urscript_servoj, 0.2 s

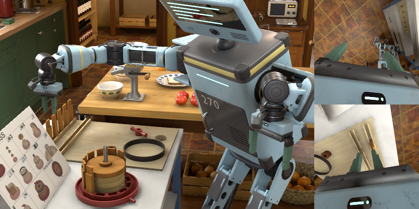R joints 110 64 -86 62 -91 90 -36, 535 -574 186, 1 1 -100, 56 -83 -1, 30. L joints 134 90 -85 130 -73 110 -137, 306 411 310, -1 0 -100, 0 -100 0, 110. Torso joints 441. Base. Camera 1270 1205 944, -55 -75 -37, -81 59 0
servoj([1.9155, 1.1140, -1.4930, 1.0836, -1.5922, 1.5786, -0.6252]) # right
rq_move(186) # right
servoj([2.3322, 1.5785, -1.4901, 2.2751, -1.2669, 1.9126, -2.3922]) # left
rq_move(0) # left
set_torso([0.441])
set_base([0.000, 0.000, 0.0000])

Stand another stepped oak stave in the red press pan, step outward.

servoj([1.8926, 1.0895, -1.4913, 0.9605, -1.5994, 1.5517, -0.8464]) # right
servoj([2.3330, 1.5786, -1.4888, 2.2744, -1.2666, 1.9137, -2.3926]) # left
set_base([0.000, 0.000, -0.0002])
